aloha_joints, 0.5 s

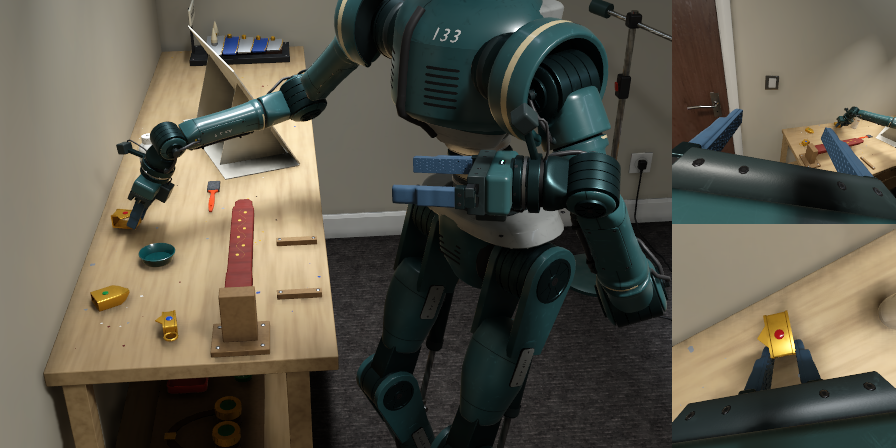R joints 5 46 -4 81 -152 65 44, 453 -550 28, 33 -32 -89, -68 -73 1, 29. L joints -2 33 47 130 -72 77 -38, 367 309 436, 67 -74 -7, -74 -66 -13, 110. Torso joints 470. Base. Camera 942 1068 890, -46 -75 -48, -85 53 -2
[-0.044, 0.573, 0.827, 2.268, -1.263, 1.349, -0.663, 1.00, 0.084, 0.805, -0.077, 1.413, -2.661, 1.138, 0.771, 0.26, 0.470, 0.000, 0.000, 0.000]

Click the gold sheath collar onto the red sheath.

[-0.044, 0.573, 0.827, 2.268, -1.263, 1.349, -0.663, 1.00, -0.152, 0.965, 0.021, 1.581, -2.410, 1.030, 0.519, 0.00, 0.470, 0.000, 0.000, 0.000]
